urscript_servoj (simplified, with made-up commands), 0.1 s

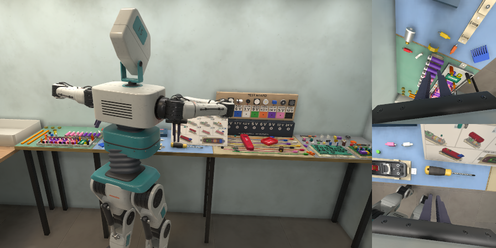R joints 81 41 -87 130 -97 92 -108, 321 -131 99, 0 0 -100, 28 -96 0, 12. L joints 84 83 -96 120 69 -103 -2, 314 493 96, -15 43 -89, -65 -73 -24, 21. Torso joints 383. Base. Camera -900 -672 712, 87 34 -35, 37 -93 2
right: servoj([1.4057, 0.7173, -1.5124, 2.2716, -1.6992, 1.6130, -1.8771])
right: rq_move(230)
left: servoj([1.4737, 1.4487, -1.6767, 2.0899, 1.2038, -1.7989, -0.0325])
left: rq_move(213)
set_torso([0.383])
set_base([0.000, 0.000, 0.0000])

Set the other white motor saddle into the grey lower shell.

right: servoj([1.4070, 0.7176, -1.5109, 2.2711, -1.6962, 1.6138, -1.8778])
left: servoj([1.5369, 1.4025, -1.7780, 2.0869, 1.0899, -1.7891, -0.3244])
set_torso([0.382])
set_base([0.000, 0.000, 0.0004])
